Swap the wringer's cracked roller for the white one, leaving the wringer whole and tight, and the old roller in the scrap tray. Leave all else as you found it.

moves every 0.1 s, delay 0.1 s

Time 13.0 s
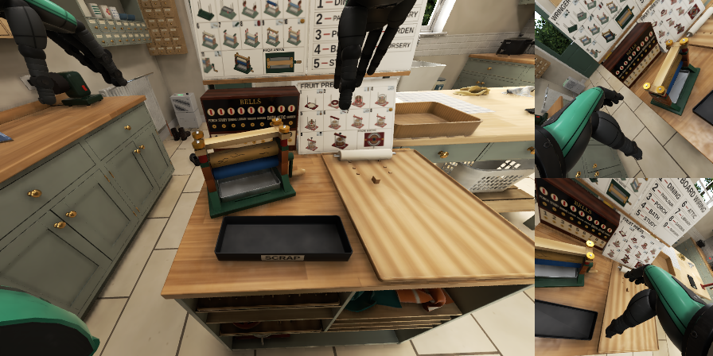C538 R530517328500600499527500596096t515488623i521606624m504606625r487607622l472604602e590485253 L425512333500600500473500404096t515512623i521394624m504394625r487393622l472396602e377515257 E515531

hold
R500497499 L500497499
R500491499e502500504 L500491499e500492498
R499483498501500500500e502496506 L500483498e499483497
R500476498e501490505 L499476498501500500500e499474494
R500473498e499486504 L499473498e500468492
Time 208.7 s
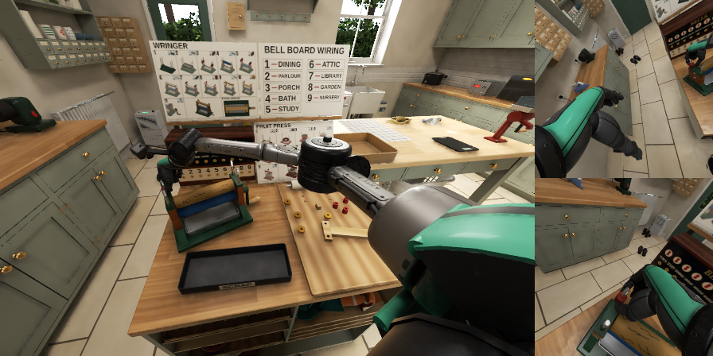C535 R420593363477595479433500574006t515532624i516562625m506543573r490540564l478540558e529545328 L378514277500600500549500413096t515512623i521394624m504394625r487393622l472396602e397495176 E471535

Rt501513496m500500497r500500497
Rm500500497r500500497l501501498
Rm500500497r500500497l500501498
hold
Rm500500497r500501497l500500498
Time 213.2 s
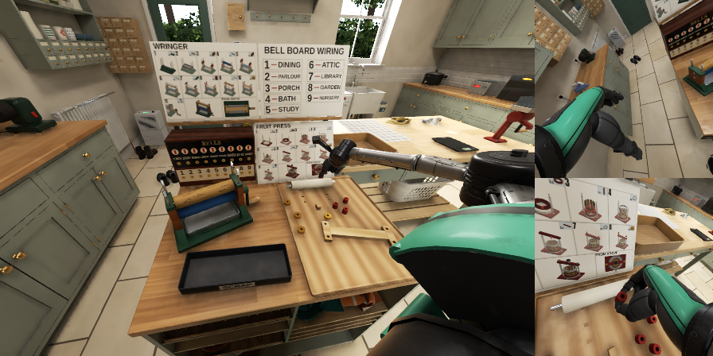C535 R568613413476595519561500579006t515532624i515562625m507545563r490543555l478542551e600542310 L377514277500600500549500413096t515512623i521394624m504394625r487393622l472396602e397496176 E471535

R548523508500513500500
R545522507500513500500e495503504
R539522506500511500500
R530523505500508500500
R519525502500505499500
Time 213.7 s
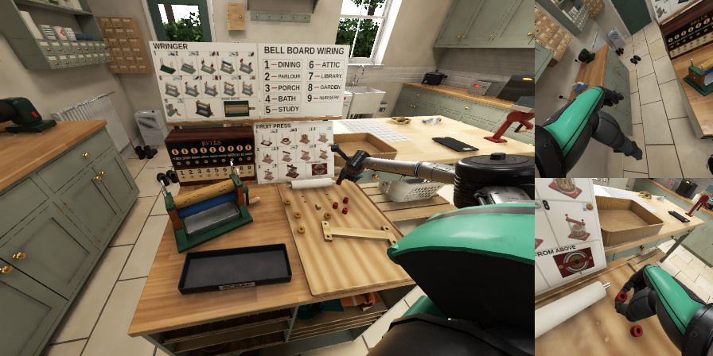C535 R590625416479595523575500566006t515532624i515562625m507545563r490543555l478542551e597545312 L377514277500600500549500413096t515512623i521394624m504394625r487393622l472396602e397496176 E471535

R510525501500503499500
R503521500
R500516500
R501510500
hold
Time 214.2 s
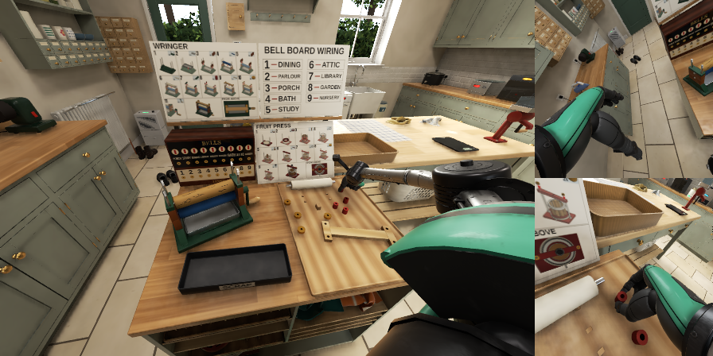C535 R593635417481595524577500564006t515532624i515562625m507545563r490543555l478542551e593550314 L377514277500600500549500413096t515512623i521394624m504394625r487393622l472396602e397496176 E471535

hold
hold
Rt500506498i501494498
Rt500499500i500499500
Ri500501500
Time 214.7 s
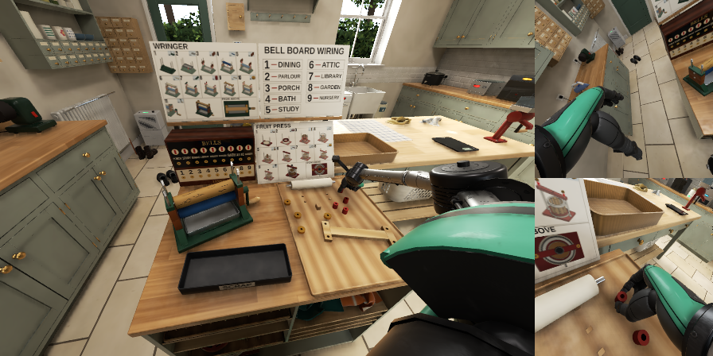C535 R593635417481595524577500564008t515531624i515562625m507545563r490543555l478542551e592550315 L377514277500600500549500413096t515512623i521394624m504394625r487393622l472396602e397496176 E471535

Rt500499500i500502500
Rt500499500i500502500
Rt500497500i500503500
Rt500491500i500509500m500498503r500498504l500499503
Rt500485500i500514500m500499504
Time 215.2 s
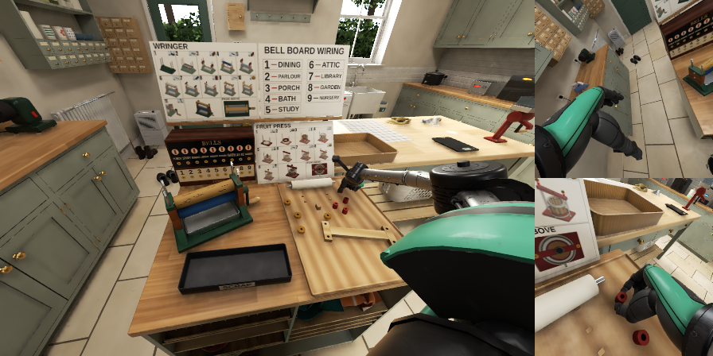C535 R593635417481595524577500564014t515527624i515567625m507545563r490543556l478541551e592550315 L377514277500600500549500413096t515512623i521394624m504394625r487393622l472396602e397496176 E471535

Rt500482500i500518500m500500506r500498507l501498506
Rt500481500i500519500m500500506
Rt500481500i500519500m499500506l500500503
Rt500481500i500518500m499499505r500500502l500500502
Rt500484499i500514499r500500502l500500502
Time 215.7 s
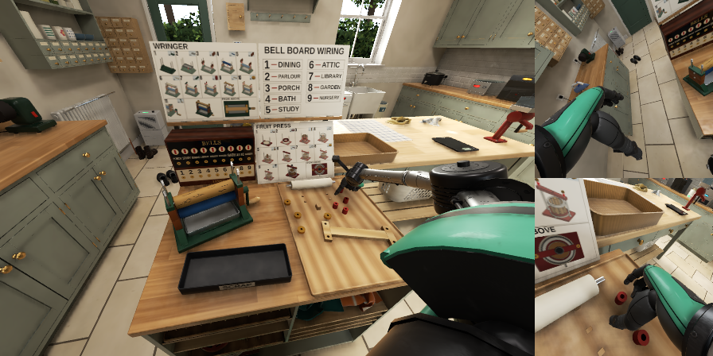C535 R593635417481595524577500564052t515502624i515593625m506544572r490541563l478540557e592550315 L377514277500600500549500413096t515512623i521394624m504394625r487393622l472396602e397496176 E471535

Rt500491499r500500502l501499502
Rr500500502
hold
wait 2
R499492500
R498478499
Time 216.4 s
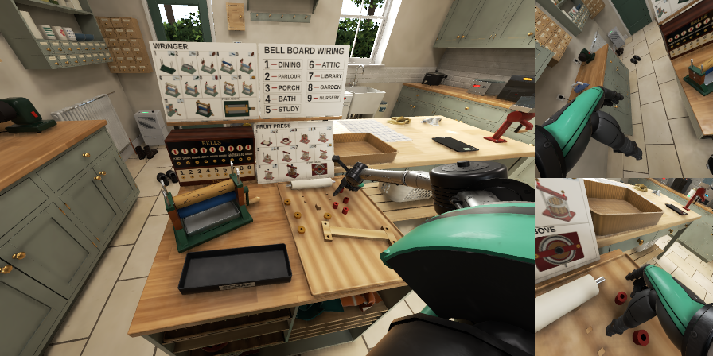C535 R593635417481595524577500564069t515490624i515604624m506543574r490541566l479539559e593549314 L377514277500600500549500413096t515512623i521394624m504394625r487393622l472396602e397496176 E471535

R495469499501499500500
R488470497500496501500
R478475495500492501500
R468479493500489500500
R460480492500486500500
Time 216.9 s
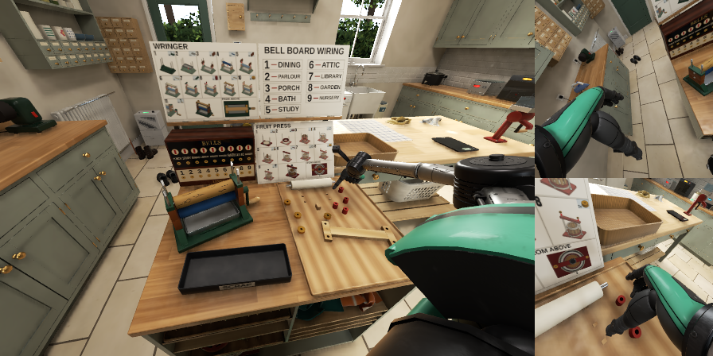C535 R587623416479595523573500568069t515490624i515604624m506543574r490541566l479539559e598544311 L377514277500600500549500413096t515512623i521394624m504394625r487393622l472396602e397496176 E471535

R456480491500484500500
R453479490500483501500
R452478490500484501500
R452478489500484501500
R452478490500483501500
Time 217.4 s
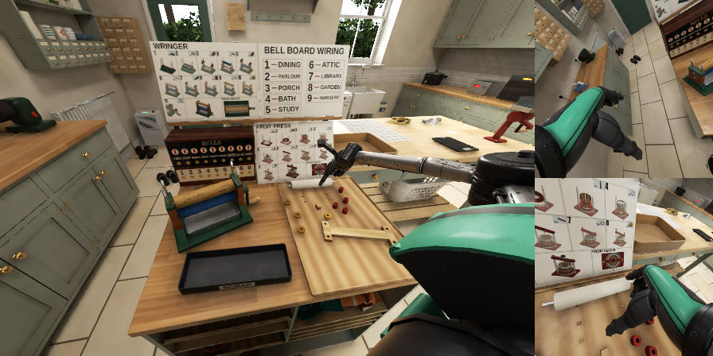C535 R564612411473595517552500585069t515490624i515604624m506543574r490541566l479539559e601541308 L377514277500600500549500413096t515512623i521394624m504394625r487393622l472396602e397496176 E471535

R452478490499483501500
R452478490499484501500
R452478490500484500500
R452478490500483500500e491494510
R452478489500483501500e489494511
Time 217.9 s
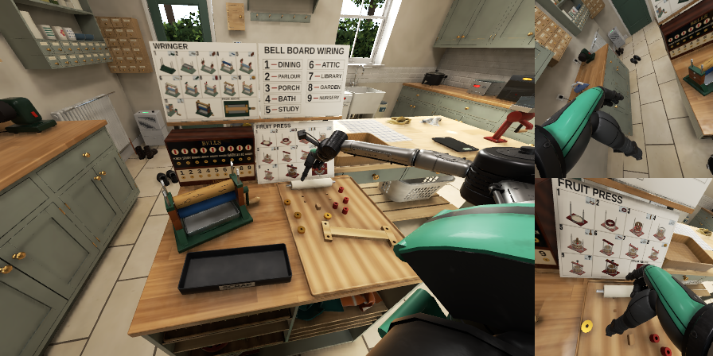C535 R539600405469595508525500597069t515490624i515604624m506543574r490541566l479539559e599540310 L377514277500600500549500413096t515512623i521394624m504394625r487393622l472396602e397496176 E471535

R452477490500484501500e488497511
R452478490500484501500
R452478490500484501500
R452478490500484501500
R452478490500483500500
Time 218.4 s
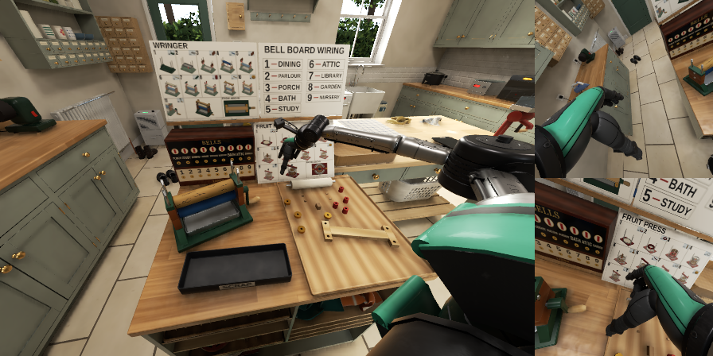C535 R510587399467594497492500600069t515490624i515604624m506543574r490541566l479539559e590538318 L378514277500600500549500413096t515512623i521394624m504394625r487393622l472396602e397495176 E471535

R454479491500483500500
R457481491500483501500
R459484489500484501500
R459489485500487501500
R461493483500489501500
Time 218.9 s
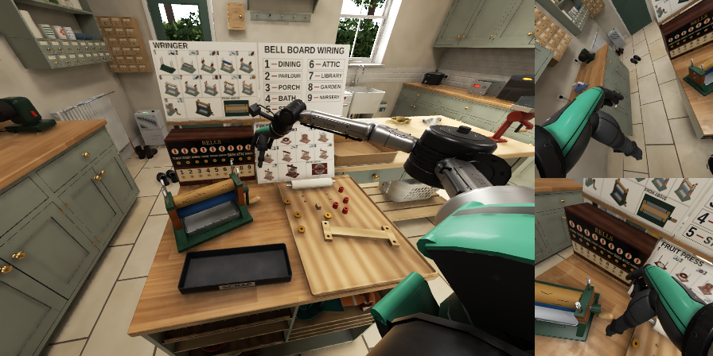C535 R489578394469594488465501594069t515490624i515604624m506543574r490541566l479539559e580537324 L378514277500600500549500413096t515512623i521394624m504394625r487393622l472396602e397495176 E471535

R467497484500491500500
R476501487500493500500
R485506491500495500500
R493507495500497501500
hold
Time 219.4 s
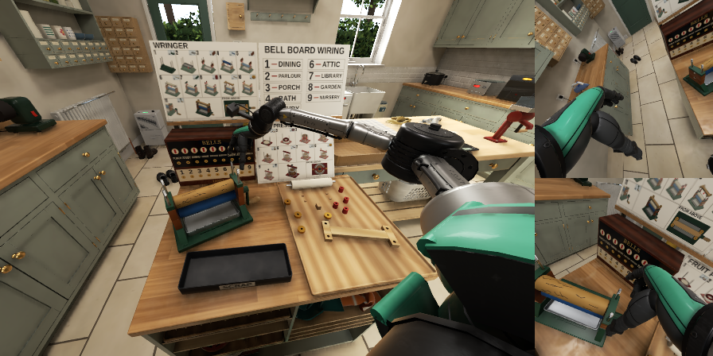C535 R474578386471594483450501587069t515490624i515604624m506543574r490541566l479539559e572538327 L378514277500600500549500413096t515512623i521394624m504394625r487393622l472396602e397495176 E471535

hold
hold
hold
hold
R500514500
R500528499
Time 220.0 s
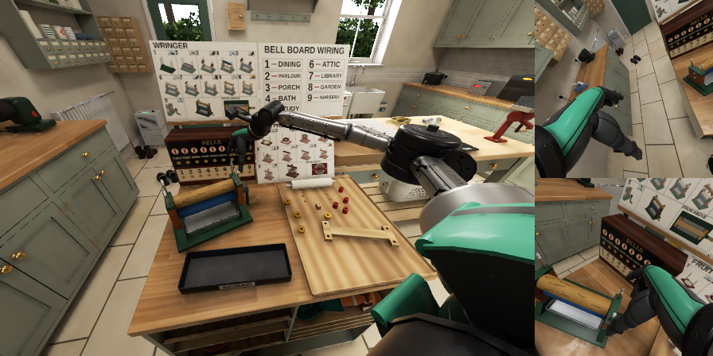C535 R473579386470594483450500587069t515490624i515604624m506543574r490541566l479539559e572539327 L378514277500600500549500413096t515512623i521394624m504394625r487393622l472396602e397495176 E471535

R500538499
R500537500e498508500
R500531500
R500521500
R501512500
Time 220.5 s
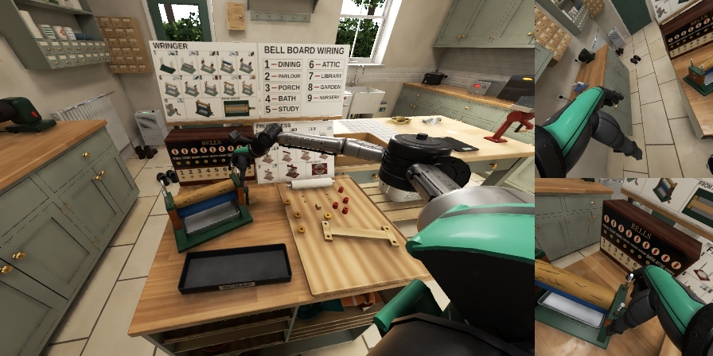C535 R473595386470594483450500586069t515490624i515604624m506543574r490541566l479539559e571543327 L377514277500600500549500413096t515512623i521394624m504394625r487393622l472396602e397496176 E471535

hold
hold
hold
Rt500505501i500497501
Rt500508501i500495501
hold
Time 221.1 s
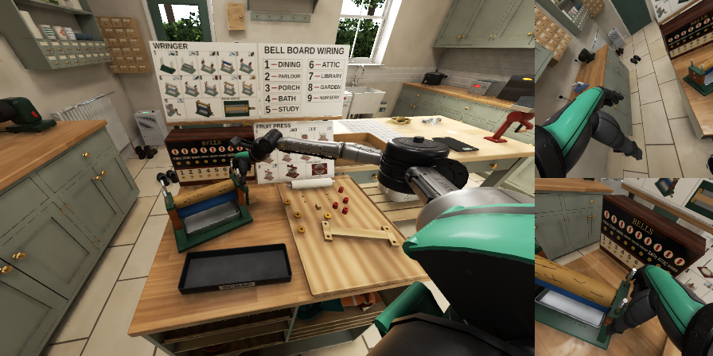C535 R473599386470594483450500587063t515494624i515601625m506543574r490541566l479539559e571544327 L377514277500600500549500413096t515512623i521394624m504394625r487393622l472396602e397496176 E471535

Rt500505500i500495500
Rt500504500i500495500
Rt500504500i500495500
Rt500504500i500495500
Rt500499500i500495500
Rt500501500i500499500
Rt500510501i500491501m500500499r500500499l500500499
Rt501521500i501483501m501500497r500500497l500500497
Rt501526499i501476500l501500497
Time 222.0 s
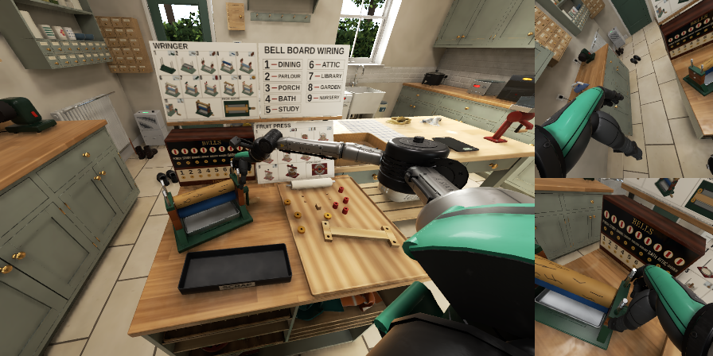C535 R473599386470594483450500587052t515501625i515592625m506543573r490541565l479539559e571544327 L377514277500600500549500413096t515512623i521394624m504394625r487393622l472396602e397496176 E471535

Rm500500497r500500497
R500498500t501524499i501475499m500500497r500500497l501501497
R500491500m500500497
R500482500m500500497r500500497
R500476499m500500497r500500497l500500498
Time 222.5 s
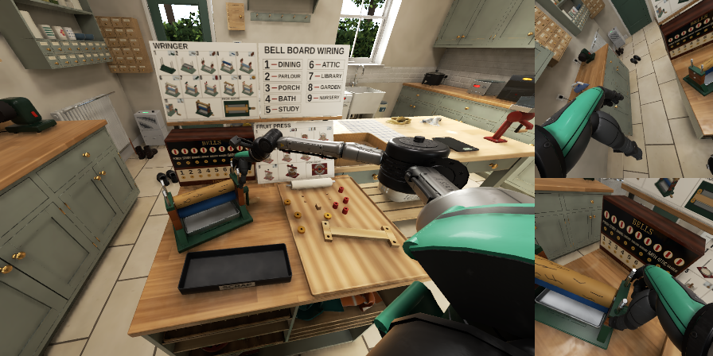C535 R473596386470594483450500587050t515503625i515592626m506543568r490540561l479540555e572543327 L377514277500600500549500413096t515512623i521394624m504394625r487393622l472396602e397496176 E471535

R500476499
R500476500m500500497r500501497l500500498
R500476500
R500476500
R500477500t500524499m500501498r499501499l500501499
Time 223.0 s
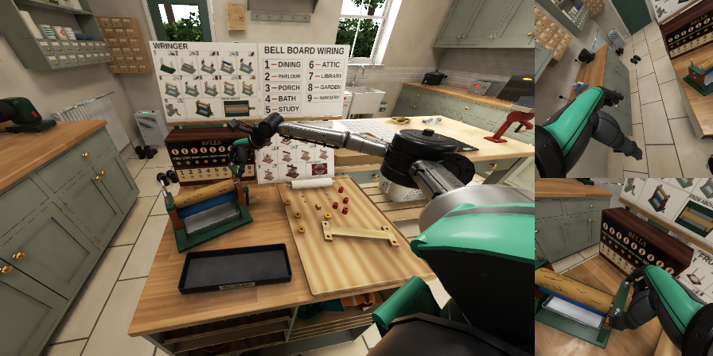C535 R473585386470594483450500587050t515503625i515592626m506544565r490541557l479540552e572540327 L377514277500600500549500413096t515512623i521394624m504394625r487393622l472396602e397496176 E471535

R500476500
R502478501
R509484505500502499500
R518491509500504499500
R531498514500507500500
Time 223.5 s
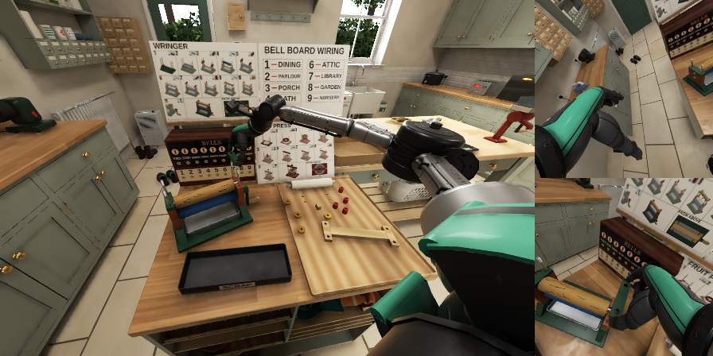C535 R476574387471594483452500588050t514503625i515592626m506545563r490542556l478541551e574537327 L377514277500600500549500413096t515512623i521394624m504394625r487393622l472396602e397496176 E471535

R540502516500509501500
R545509510500512500500
R546515501500513500500
R547520495500514500500
R549521493500514500500
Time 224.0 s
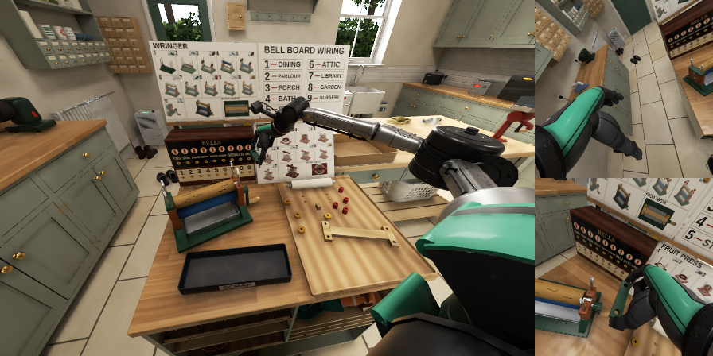C535 R497579392467594490470500595050t514503625i515592626m506545563r490542556l478541551e589538319 L377514277500600500549500413096t515512623i521394624m504394625r487393622l472396602e397496176 E471535

R550523492500513500500
R551523492500513500500
R551523492499513500500
R551523492499513500500
R550523492500513499500
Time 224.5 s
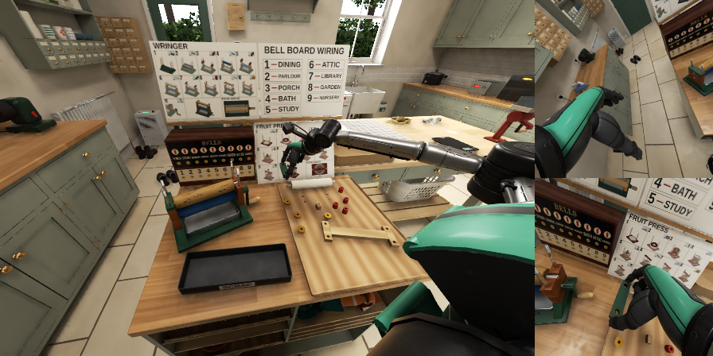C535 R524591388466594498494500600050t514503625i515592626m506545563r490542556l478541551e605537304 L377514277500600500549500413096t515512623i521394624m504394625r487393622l472396602e397496176 E471535

R550523492500514499500
R550523492500514500500
R550523493500513500500
R550523492499513500500e513497478
R551523493499513500500e511498479
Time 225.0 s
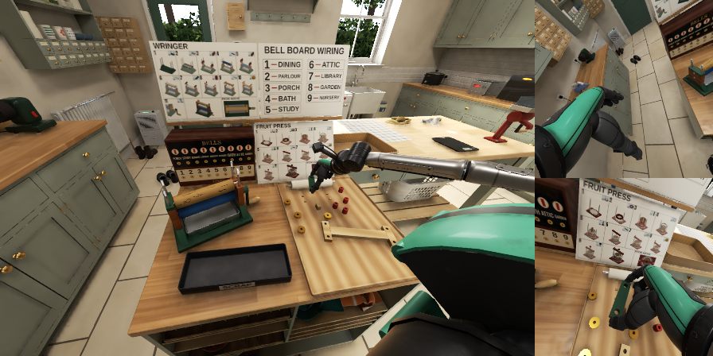C535 R550603384467594507519500598050t514503625i515592626m506545563r490542556l478541551e613535291 L377514277500600500549500413096t515512623i521394624m504394625r487393622l472396602e397496176 E471535

R551523493500514500500
R550522492500514499500
R550523492500513499500
R550523492500513500500
R547522493500513500500
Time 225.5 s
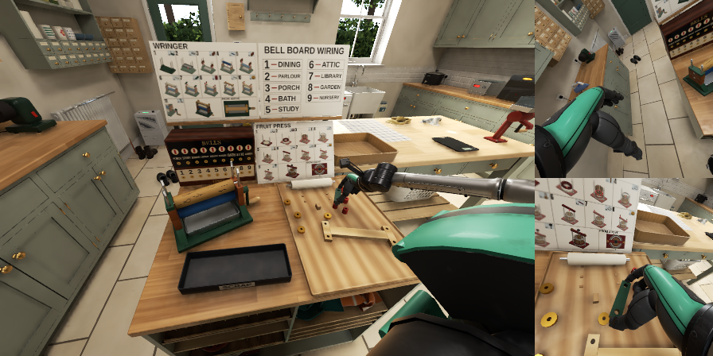C535 R577616381469594514542500591050t514503625i515592626m506545563r490542556l478541551e617533283 L377514277500600500549500413096t515512623i521394624m504394625r487393622l472396602e397496176 E471535

R543521494500512500500
R533522495500509500500
R524524496500507500500
R513525498e498509508
R505523500e497510510
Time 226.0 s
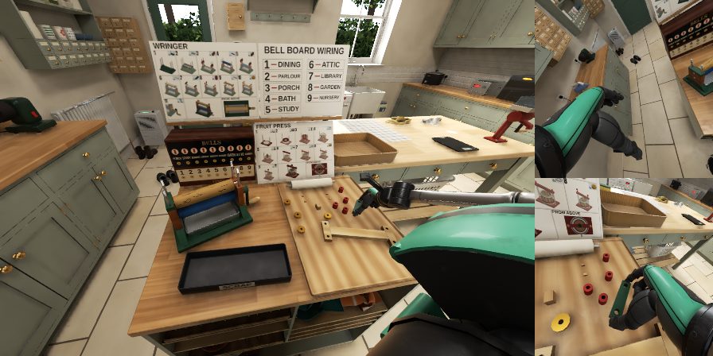C535 R595628378472594519557500582050t514503625i515592626m506545563r490542556l478541551e617535283 L377514277500600500549500413096t515512623i521394624m504394625r487393622l472396602e397496176 E471535

R501518500
R500513499
hold
R500501500
hold
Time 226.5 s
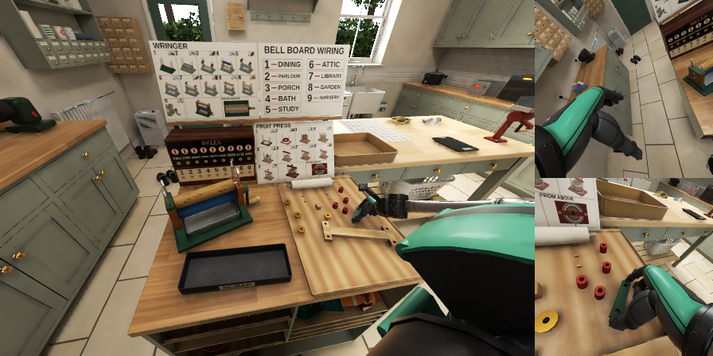C535 R596636378472594520557500582050t514503625i515592626m506545563r490542556l478541551e616537286 L377514277500600500549500413096t515512623i521394624m504394625r487393622l472396602e397496176 E471535

hold
Rt501518500i501481500r500501499l500501500
Rt500506500i500494500r500501500
Rt500499500i500501500r500499500l500499500
Rt500499500i500501500r500499500l500499500
Rt500498500i500502500
Rt500498500i500502500
Rt500494500i500505500m500500502r500500501l501500501
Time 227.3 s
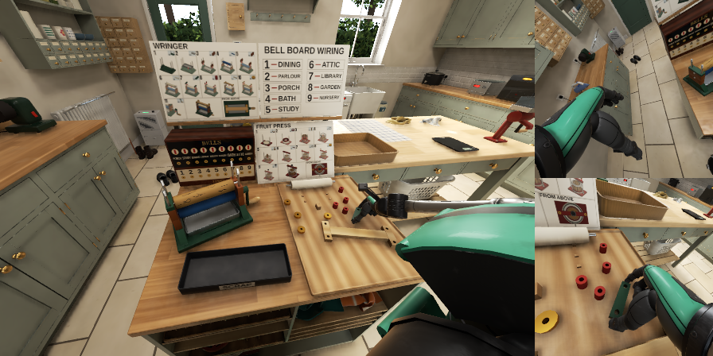C535 R596636378472594520557500582056t514499624i514595625m506545563r490541556l478541551e616537286 L377514277500600500549500413096t515512623i521394624m504394625r487393622l472396602e397496176 E471535

Rt501490499i501509499m500499506r500499504l501498503
Rr500501505l501499505
Rm500500506r500499506
Rm500500506l500500502
Rr500499504l500500502
Rm500500503r500500502
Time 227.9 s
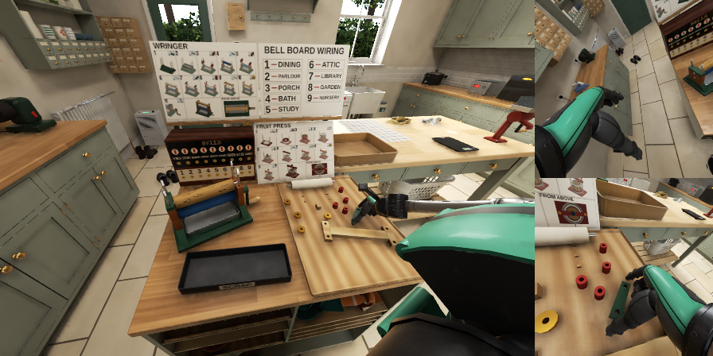C535 R596636378472594520557500582069t515490623i515603624m506544572r490540563l478539556e616537286 L377514277500600500549500413096t515512623i521394624m504394625r487393622l472396602e397496176 E471535

Rr500500502
Rm500500501l501500502
Rr500500501
Rr500500501
Rl500500501
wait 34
R500497500
R499484500
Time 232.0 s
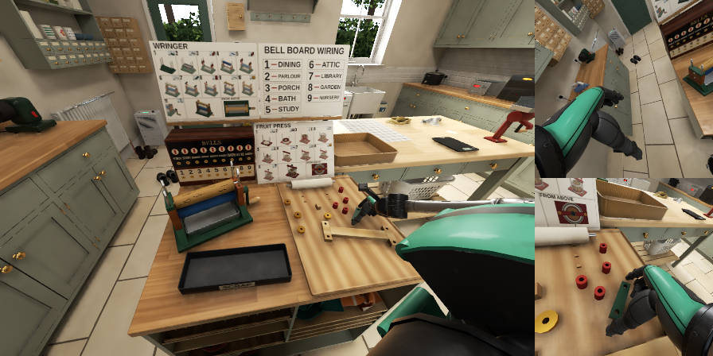C535 R596635378472594520557500582069t515490623i515603624m506543574r490540566l479539560e616536286 L377514277500600500549500413096t515512623i521394624m504394625r487393622l472396602e397496176 E471535

R497472500
R489468501500498500500
R479471502500496500500
R467475505500494500500
R459479506500492500500
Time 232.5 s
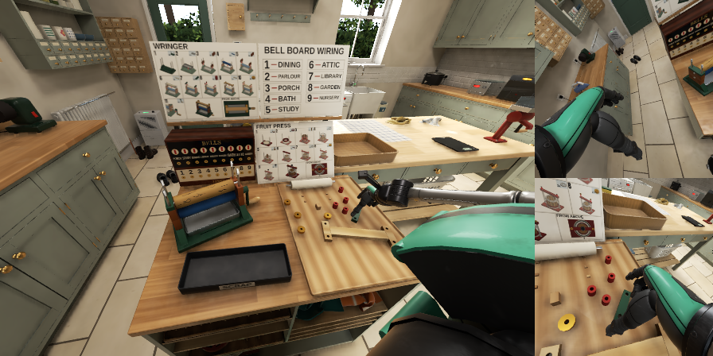C535 R588621379471594519553500585069t515490623i515604624m506543574r490540566l479539560e617533282 L377514277500600500549500413096t515512623i521394624m504394625r487393622l472396602e397496176 E471535

R453480507500491500500
R450479507500491500500
R448477508500490500500
R448477507500490500500
R449477507500490500500
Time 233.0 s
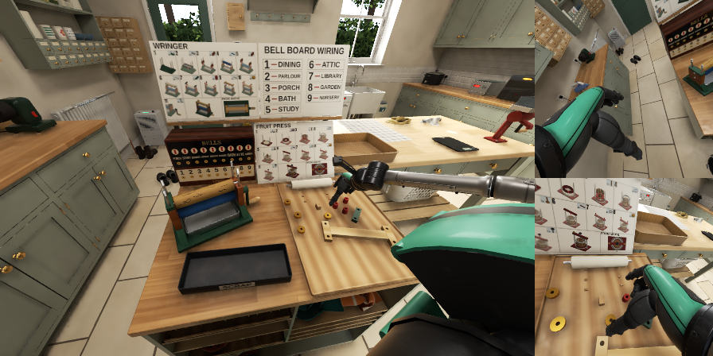C535 R562610383469594513538499592069t515490623i515604624m506543574r490540566l479539560e614534289 L377514277500600500549500413096t515512623i521394624m504394625r487393622l472396602e397495176 E471535

R449477507500490500500
R449477508500490500500
R449477508500491500500
R449478508500491500500
R449478507500490501500
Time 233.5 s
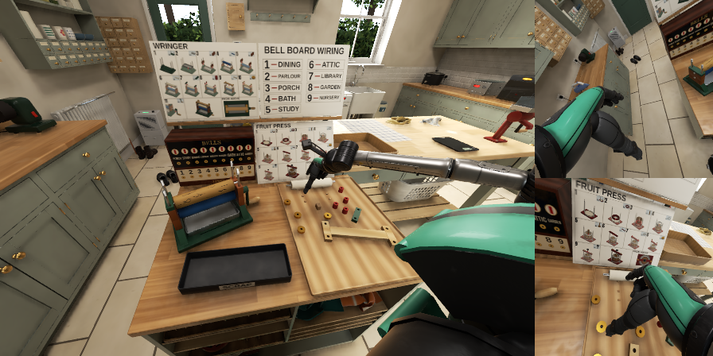C535 R535598386467594507522500598069t515490623i515604624m506543574r490540566l479539560e607537301 L377514277500600500549500413096t515512623i521394624m504394625r487393622l472396602e397496176 E471535

R449477507500490501500
R449477507500491500500e475499528
R448477507500491500500
R449476508500490500500
R449479506500490500500
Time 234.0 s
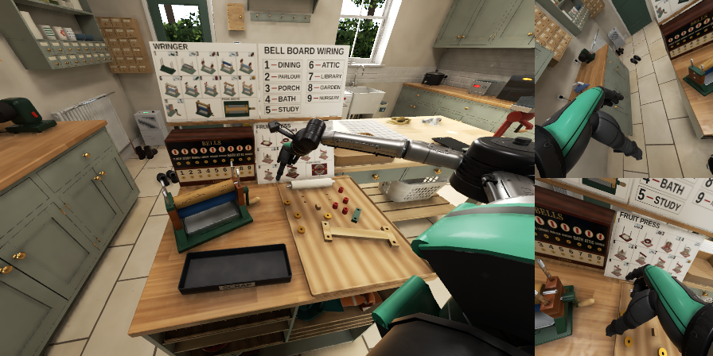C535 R507586390466594501504501600069t515490623i515604624m506543574r490540566l479539560e593538316 L377514277500600500549500413096t515512623i521394624m504394625r487393622l472396602e397496176 E471535

R448479504501490500500
R447483498501490500500
R447485493500490500500
R447489486500490500500e468495515
R448494480500490501500e470495512
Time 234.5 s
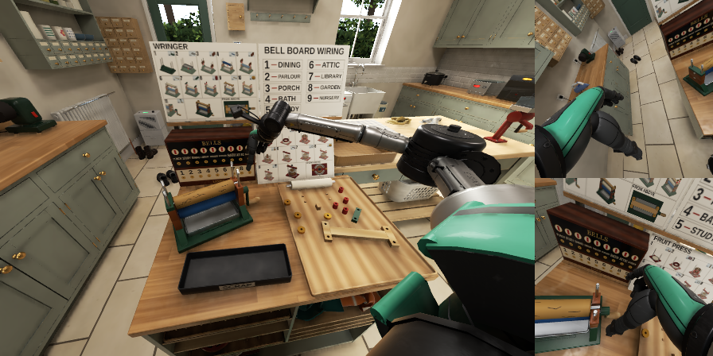C535 R479578388467594494485501599069t515490623i515604624m506543574r490540566l479539560e575536326 L377514277500600500549500413096t515512623i521394624m504394625r487393622l472396602e397495176 E471535

R450497476501491501500
R451498473501491500500
R452501471500491500500
R452500471500490500500
R451500472500490500500
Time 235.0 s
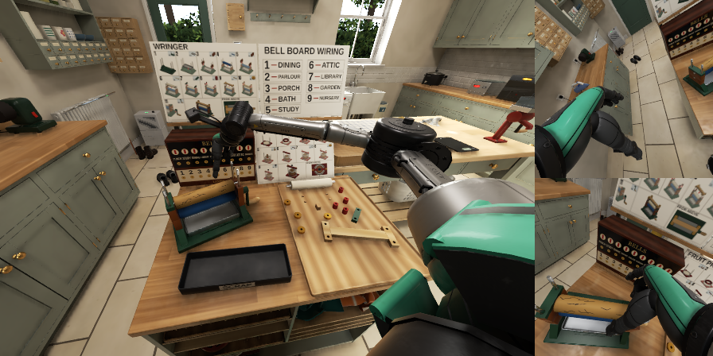C535 R453577374468594489468500595069t515490623i515604624m506543574r490540566l479539560e559536331 L377514277500600500549500413096t515512623i521394624m504394625r487393622l472396602e397496176 E471535

R451500472500490501500
R453500473500491501500
R455499474500492500500
R462499478500493500500
R471500482500494501500
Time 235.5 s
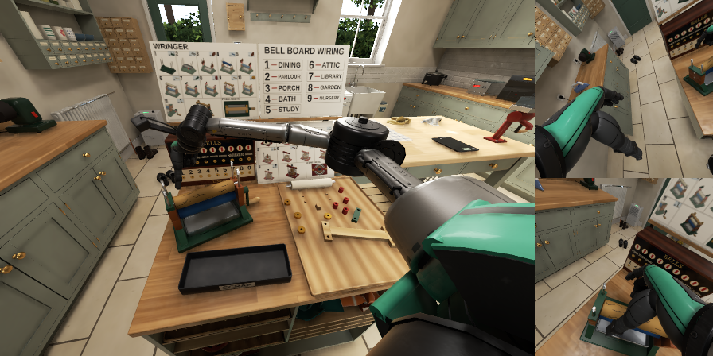C535 R429577360471594484453501588069t515490623i515604624m506543574r490540566l479539560e540537331 L377514277500600500549500413096t515512623i521394624m504394625r487393622l472396602e397496176 E471535

R481504488500496501500
R488506493
R495505497500499500500
hold
R500500500
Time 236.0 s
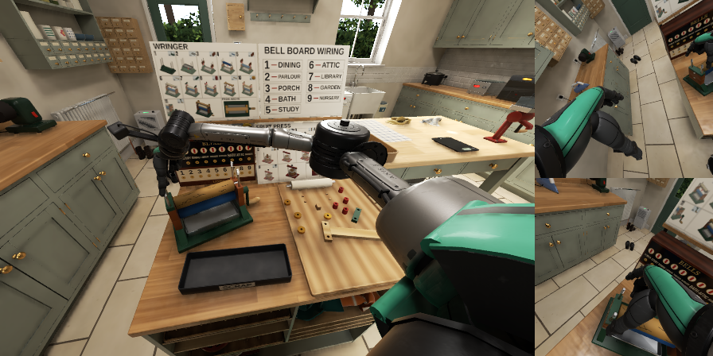C535 R423579356471594483450500586069t515490623i515604624m506543574r490540566l479539560e535538330 L377514277500600500549500413096t515512623i521394624m504394625r487393622l472396602e397496176 E471535

hold
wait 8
R501513500
R501527500501500501500
R501537500
R500537500
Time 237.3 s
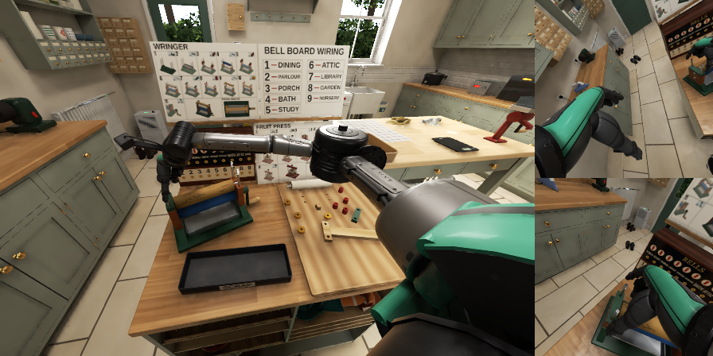C535 R423587357470594483450499586069t515490623i515604624m506543574r490540566l479539560e535540330 L377514277500600500549500413096t515512623i521394624m504394625r487393622l472396602e397496176 E471535

R500531500
R500521500
R500510500
R500503500
hold
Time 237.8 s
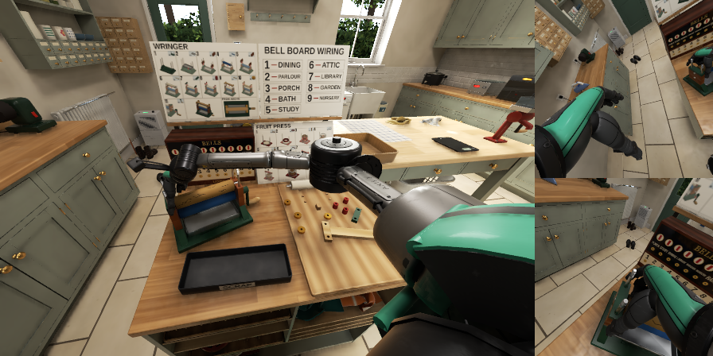C535 R423599357470594483450499586069t515490623i515604624m506543574r490540566l479539560e535546330 L377514277500600500549500413096t515512623i521394624m504394625r487393622l472396602e397496176 E471535

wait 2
Rt500506501i500494501
Rt500508501i500491501
hold
Rt500505500i500494500
Rt500505500i500495500
Rt500505500i500495500
Rt500502500i500499500
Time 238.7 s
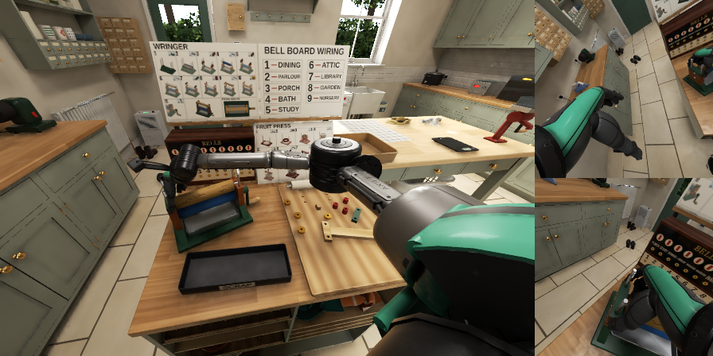C535 R423599357470594483450499586053t515500624i515592625m506544574r490540566l479539559e535546330 L377514277500600500549500413096t515512623i521394624m504394625r487393622l472396602e397496176 E471535

Rt500508501i500491501m500500499r500500499l500500499
Rt500517501i500482501m500500497r500500497l500500497
Rt501525500i501474499l501500497
Rm500500497r500500497
Rm500500497r500500497l501501498
Rt501525499m500500497l501501498
Rm500500497r500500497l500500498
Rm500500497r500500497l500500498
R500499500
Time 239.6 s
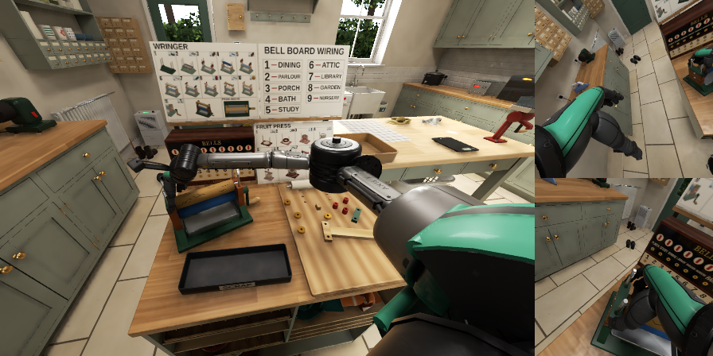C535 R423599357470594483450499586051t515501625i515590626m506544568r490540560l479540555e535546330 L377514277500600500549500413096t515512623i521394624m504394625r487393622l472396602e397496176 E471535

R500492500m500500497r500501497l500501498
R500483500
R500477500
R500475499m500501498r500501499l500501499
R501476499
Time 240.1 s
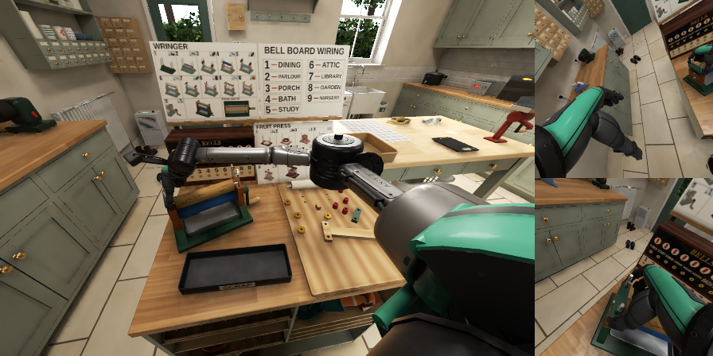C535 R423592357470594483450499586051t515501625i515590626m506544565r490541557l479541552e535543330 L377514277500600500549500413096t515512623i521394624m504394625r487393622l472396602e397496176 E471535

R500477499
R500477500t500524499r499501499
R500477500
R502476500
R503476499
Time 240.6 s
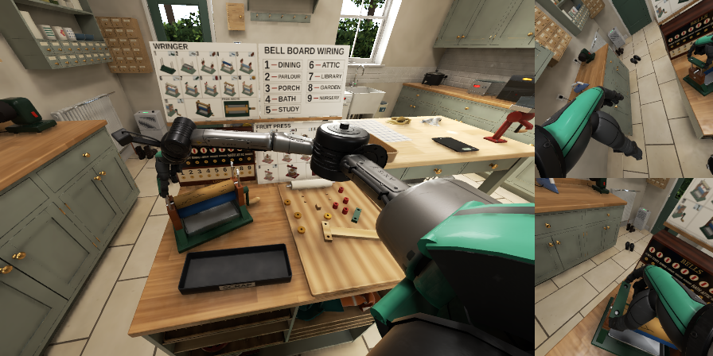C535 R423580357470594483450499586051t514501624i515590626m506545563r490542556l478542551e536538330 L377514277500600500549500413096t515512623i521394624m504394625r487393622l472396602e397496176 E471535

R509481498
R516490497
R528496495499501500500
R538498493
R547499491500501500500e546497500
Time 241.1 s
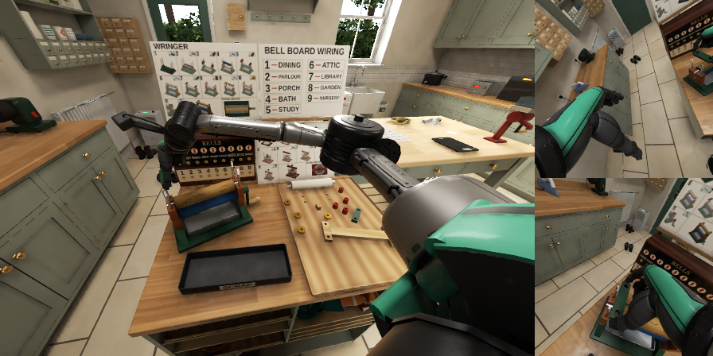C535 R432574355470594483451500587051t514501624i515590626m506545563r490542556l478542551e547536331 L377514277500600500549500413096t515512623i521394624m504394625r487393622l472396602e397496176 E471535

R553500490e553497496
R555500490500501499500
R555500489499501499500t502525500r500501499l500500499
R555501489499501499500
R556500490
